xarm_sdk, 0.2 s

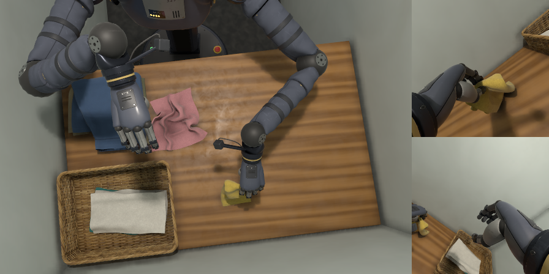R 537 7 482, 47 14 -87, 83 25 50, 40, tips 15 19 124, 21 74 126, 4 74 126, -12 75 122, -27 76 109. L 669 263 153, 29 1 -96, -96 -3 -29, 2, tips 19 -46 121, 23 -65 127, 4 -61 126, -13 -53 122, -28 -54 109. Base. Camera 604 134 1169, -10 0 -100, -2 100 0
right.set_servo_cartesian([537.1, 6.6, 482.1, 150.3, 0.0, 106.9])
right.set_gripper_position(352)
right.move_thumb(14.9, 19.4, 124.4)
right.move_index(21.1, 74.2, 125.6)
right.move_middle(4.3, 74.2, 125.6)
right.move_ring(-12.5, 74.9, 121.6)
right.move_little(-27.5, 76.4, 109.5)
left.set_servo_cartesian([669.1, 262.9, 152.5, -162.9, 0.1, -87.9])
left.set_gripper_position(19)
left.move_thumb(18.7, -45.6, 121.3)
left.move_index(23.2, -64.9, 127.0)
left.move_middle(4.1, -60.7, 126.3)
left.move_ring(-12.5, -53.3, 121.7)
left.move_little(-27.9, -54.1, 109.2)
base.move(0.0, 0.0, 0.0)

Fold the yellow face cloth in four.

right.set_servo_cartesian([537.1, 6.5, 482.0, 150.3, 0.0, 106.9])
right.move_thumb(15.1, 18.7, 124.6)
right.move_index(21.1, 74.4, 125.7)
right.move_middle(4.3, 74.7, 125.8)
right.move_little(-26.8, 76.2, 109.4)
left.set_servo_cartesian([642.8, 261.5, 145.6, -164.0, 0.1, -87.9])
left.set_gripper_position(0)
left.move_thumb(21.5, -78.2, 100.2)
left.move_index(19.3, -34.0, 113.3)
left.move_middle(4.6, -45.8, 119.3)
left.move_ring(-12.4, -52.2, 121.3)
left.move_little(-27.8, -54.5, 109.2)
